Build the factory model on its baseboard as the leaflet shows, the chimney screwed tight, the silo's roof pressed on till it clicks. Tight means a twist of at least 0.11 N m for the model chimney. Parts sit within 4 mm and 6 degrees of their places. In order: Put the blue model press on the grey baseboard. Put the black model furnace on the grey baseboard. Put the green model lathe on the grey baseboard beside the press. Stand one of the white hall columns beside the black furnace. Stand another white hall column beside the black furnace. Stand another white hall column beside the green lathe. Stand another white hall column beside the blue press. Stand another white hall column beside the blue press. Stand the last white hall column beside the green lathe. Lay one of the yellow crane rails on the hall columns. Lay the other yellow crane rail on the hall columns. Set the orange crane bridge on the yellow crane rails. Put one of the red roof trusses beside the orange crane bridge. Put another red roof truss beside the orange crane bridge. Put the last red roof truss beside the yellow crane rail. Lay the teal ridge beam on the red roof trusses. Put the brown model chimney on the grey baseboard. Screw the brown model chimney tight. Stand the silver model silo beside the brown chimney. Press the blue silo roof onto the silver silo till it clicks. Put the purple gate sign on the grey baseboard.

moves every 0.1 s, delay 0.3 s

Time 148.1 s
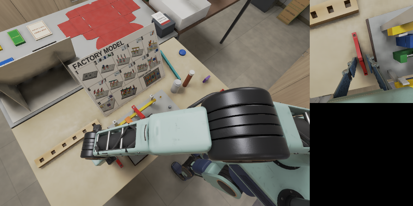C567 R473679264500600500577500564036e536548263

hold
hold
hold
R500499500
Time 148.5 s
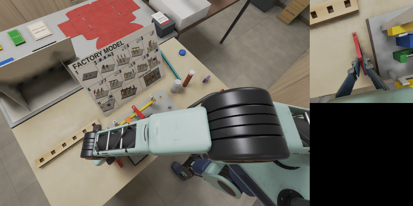C567 R473679264500600500577500564011e536548263

R500492500
R500485500
R500481500
R500483500
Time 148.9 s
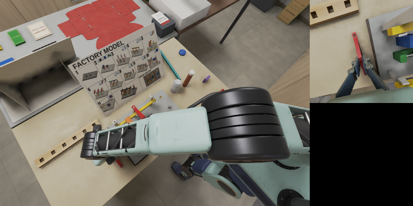C567 R473678264500600500577500564011e536548263

R500489500
hold
hold
hold
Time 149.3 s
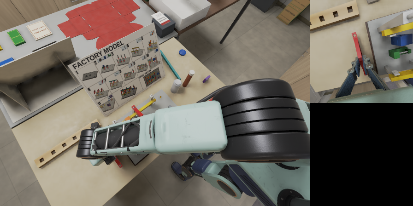C567 R473671264499600500577500564011e538543263

R502493502
R506483505
R511469509
R516459512
R518453514499500499500
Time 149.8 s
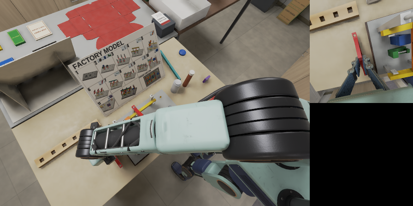C567 R473670264500600500577500564011e539542263

R518451514
R518451514
R517457512500501499500
R512478508
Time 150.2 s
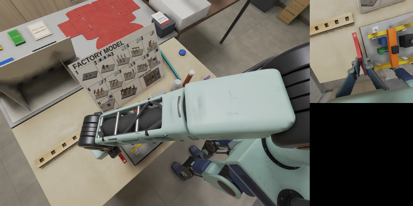C567 R479653269499600500577501564011e547527266

R506499505
R501506502
hold
hold
